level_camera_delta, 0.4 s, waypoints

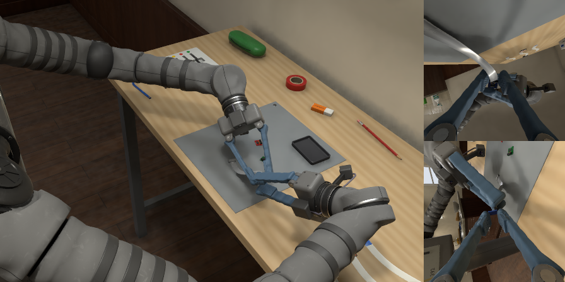R 125 726 697, -66 41 63, 45 89 -11, 14. L 129 738 734, 31 43 -85, 89 -45 9, 17. Camera 799, 2 66 75, 100 -3 0

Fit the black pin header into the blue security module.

R500500504500500500494 L500499495500500500491
